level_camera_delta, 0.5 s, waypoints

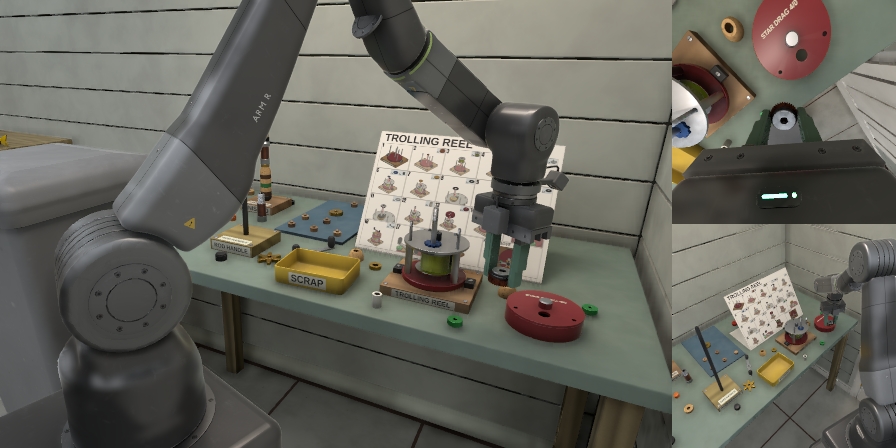R 269 311 663, 0 100 0, 51 0 -86, 38. Base. Camera 417, 1 33 94, 100 -2 0

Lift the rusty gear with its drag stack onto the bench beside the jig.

R508577489501493500462
